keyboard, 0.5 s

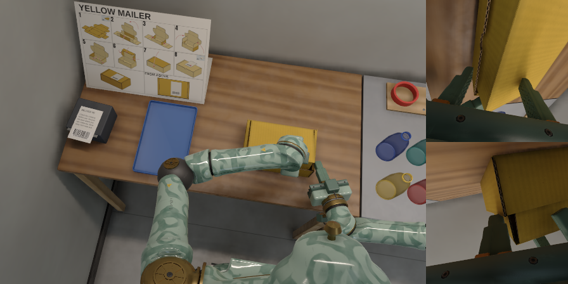R 331 1095 345, -16 30 94, -99 0 -16, 0. L 255 1074 364, 28 92 26, 15 -31 94, 70. Base. Camera 1179, 1 93 36, 100 -1 0

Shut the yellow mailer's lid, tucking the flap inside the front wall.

L> a1 f12 s5 k13 j2 x1
